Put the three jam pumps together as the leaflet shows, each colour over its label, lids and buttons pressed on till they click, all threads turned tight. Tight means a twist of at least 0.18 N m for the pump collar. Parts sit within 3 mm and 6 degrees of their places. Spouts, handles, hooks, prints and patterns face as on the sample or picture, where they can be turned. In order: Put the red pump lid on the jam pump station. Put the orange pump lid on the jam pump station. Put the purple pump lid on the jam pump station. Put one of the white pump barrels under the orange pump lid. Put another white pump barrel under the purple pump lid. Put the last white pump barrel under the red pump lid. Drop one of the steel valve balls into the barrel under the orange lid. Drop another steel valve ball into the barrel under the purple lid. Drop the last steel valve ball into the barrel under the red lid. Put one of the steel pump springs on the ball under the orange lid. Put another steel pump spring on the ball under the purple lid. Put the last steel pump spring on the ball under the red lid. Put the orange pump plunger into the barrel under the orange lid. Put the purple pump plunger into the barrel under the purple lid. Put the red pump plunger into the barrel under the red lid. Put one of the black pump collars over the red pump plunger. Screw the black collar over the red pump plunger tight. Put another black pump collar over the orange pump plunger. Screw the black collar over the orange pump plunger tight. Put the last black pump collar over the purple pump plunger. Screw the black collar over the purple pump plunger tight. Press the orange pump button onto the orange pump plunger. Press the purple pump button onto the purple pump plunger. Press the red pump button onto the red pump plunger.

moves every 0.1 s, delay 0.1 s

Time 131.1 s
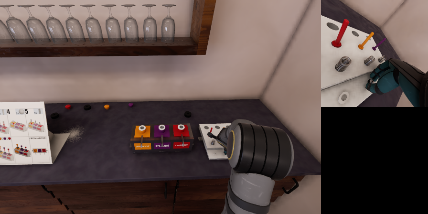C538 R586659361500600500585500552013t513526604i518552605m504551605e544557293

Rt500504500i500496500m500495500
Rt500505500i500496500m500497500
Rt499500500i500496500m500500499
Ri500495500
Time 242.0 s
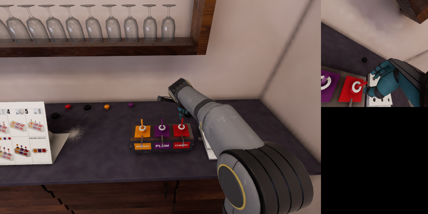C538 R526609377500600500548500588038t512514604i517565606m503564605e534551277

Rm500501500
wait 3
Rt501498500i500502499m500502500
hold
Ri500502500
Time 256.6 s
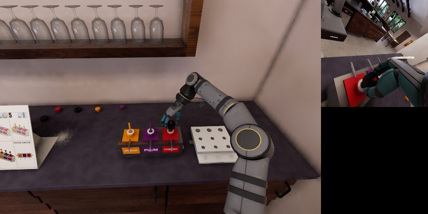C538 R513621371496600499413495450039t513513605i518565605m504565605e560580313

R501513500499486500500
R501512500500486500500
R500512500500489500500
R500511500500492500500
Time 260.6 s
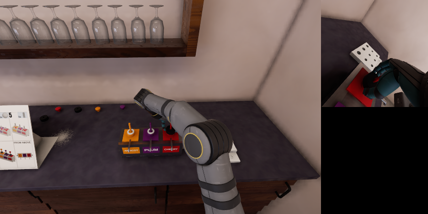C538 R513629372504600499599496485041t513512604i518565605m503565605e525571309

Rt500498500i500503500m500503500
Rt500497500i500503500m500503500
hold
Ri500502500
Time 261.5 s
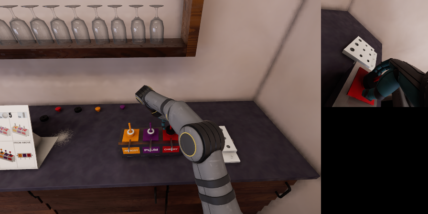C538 R513630372501600500597499476048t513509604i518569605m503570605e526571309

R500498500500455501500t499500500
R499499499500440501500e521465462
R499499499500431500500
R500499498500427500500
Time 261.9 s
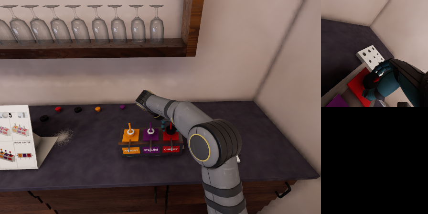C538 R513629372499600500595501531048t513509604i518569605m503570605e531561299

R500499498500425500500
R499499498500425500500
R500499498500430500500
R500499498501436500500
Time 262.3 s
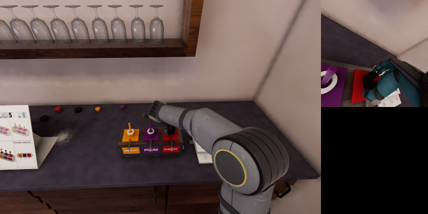C538 R513629372500600499544501590048t512509604i518569605m503570605e537552283

R500499499501442500500
R501498500501446501500
R502498502501449501500
R502498502501448500500e527504509
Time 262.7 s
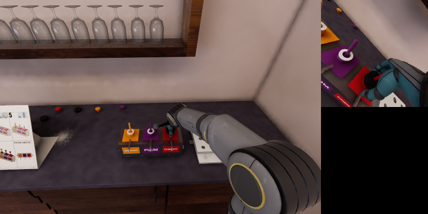C538 R512630371500600498485502599049t512509604i518570605m503570605e539551277

R501498502502443500500m501500501
R501497502502435501500
R501496501501429502500
R502496501501426502500
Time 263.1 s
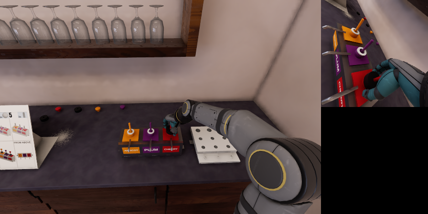C538 R512629371502600499429502570049t512509604i518570605m504570606e554555285

R503497501500424502500
R503499501500424501500
R503501501500424501500
R503502501500427500500t500504500i500496500m500496499
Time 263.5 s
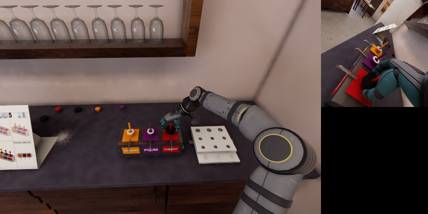C538 R513628371500600501400500495049t512509604i518570605m504570606e565571303

R503502500499436500500t500506500i500495500m500495499
R502501500499449499500i500495500m500495499
R501501499499467499500t500505500i500495500m500495500
R501500499t500500501i500499500m499500500
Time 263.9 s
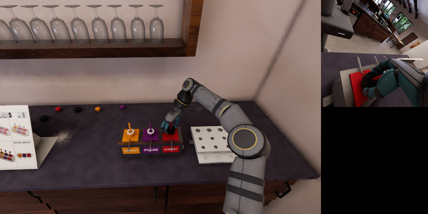C538 R513628371500600500421500439040t513513604i518566605m504566605e558583316

Rt500505500i500496500m500499500
Rt501511499i500494500m500498500
Rt501514498i500492499m500496499
Ri500492499
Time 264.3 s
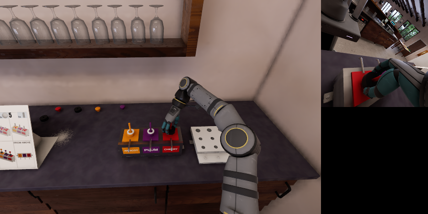C538 R513628371500600500424500435039t512514604i518565605m503565605e556584317

R501500499500503500500t501514498i500490499m500494499
R501500499500514500500i500490498
R500500499500528500500m501495499
R500500500500546500500
R500500500500560501500e530462455
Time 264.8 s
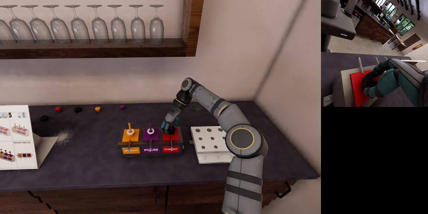C538 R513629371501600500411501453038t511514605i518564605m504565605e561579313

R500500500500570501500
R500500499500574501500
R499500500500576500500
R499500500500576500500t503515497i499491499
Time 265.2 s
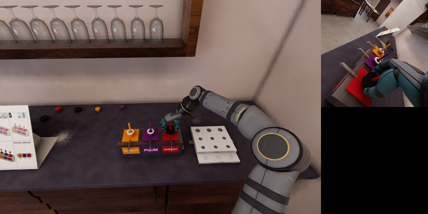C538 R513629371501600500404501527038t511514605i518564605m504565605e564565295

R500501500500576500500
R500502500500574500500
R501501500501567500500
R500500500501560501500
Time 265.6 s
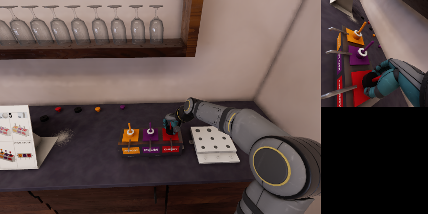C538 R513629372501600498452502588038t511515604i518565605m504565605e546552281

R500500500502554501500
R500500500501553501500
R500500501501554500500
R500500502501558499500t504513498i499489498m500494499
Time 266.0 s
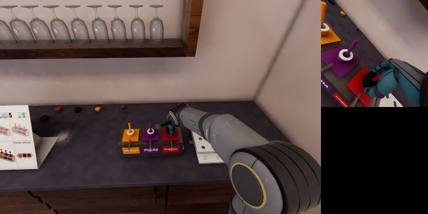C538 R513629371499600498508502600038t512515604i518566605m504566605e538551278

R501500502501564498500
R501500503501570498500e483516541
R501500502501574498500
R501500502501576498500
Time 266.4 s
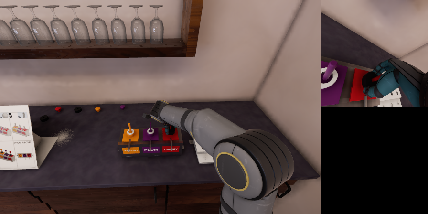C538 R513629372499600499571502571038t514514604i518565605m503565605e534555289

R501500501501577498500
R501500501500573499500t501509499i500494500m500497500
R501500500500563499500t500502500i500499500m500499500
R501500500500548499500t501499500i500501500m500501500
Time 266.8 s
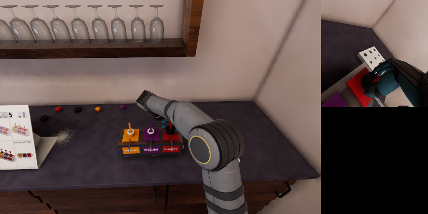C538 R513629372499600500600501500039t512513605i518565605m503565605e527565304

R501500500500530499500t501499500i500502500m500502500
Rt501499500i500502500m500502500
Rt501498500i500503500m500503500
R501500500t501497500i500503500m500503500
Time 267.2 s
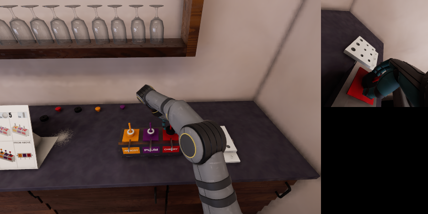C538 R513629372500600500597500474044t513511605i518567605m503567605e525570308

hold
Rt500498500
hold
R501500500500499500500
R501500500500490500500t499500500
R500499500500477500500m500501500
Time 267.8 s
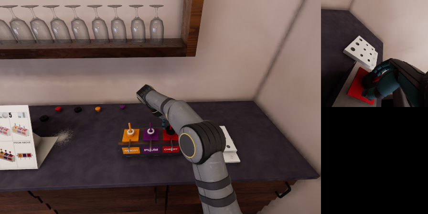C538 R513629372500600500597500475048t513509605i518569605m503569605e525570308

R500499500500459500500
R500499500500443500500
R500499499500432500500e523464455
R499499499500427500500
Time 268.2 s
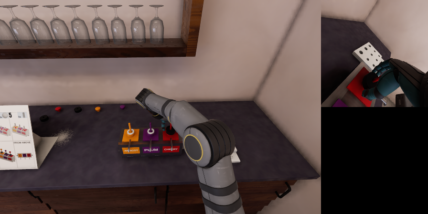C538 R513629372500600500598500518049t513509605i518570605m503570605e529561298

R499499498500425500500
R499500498500425499500
R500500497500429499500
R500500498500434500500
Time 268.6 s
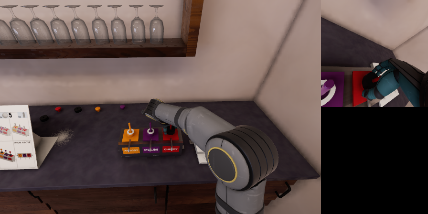C538 R513629372500600499555501583049t513509605i518570605m503570605e535553283

R500499499501439501500
R501498501501445501500
R502498502502449501500
R502498502502451500500
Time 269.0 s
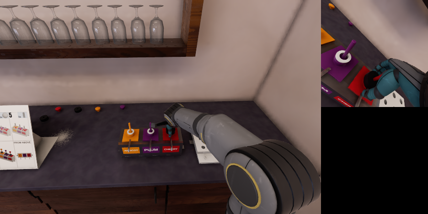C538 R512629371500600498493502600049t513509605i518570605m503571605e538551277

R502499502501447500500e530506516
R501498502501441501500
R501498501501434502500
R501496501501429502500
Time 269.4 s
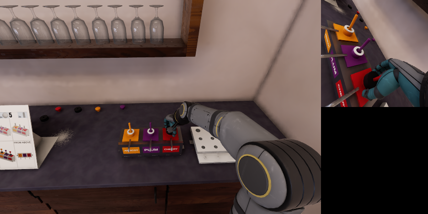C538 R513630371502600498440502580049t513509605i518570605m503571605e549554284

R502497501501426502500
R503498501501425501500
R503500501500425501500
R503502501500425500500t500501500i500499500m500499500
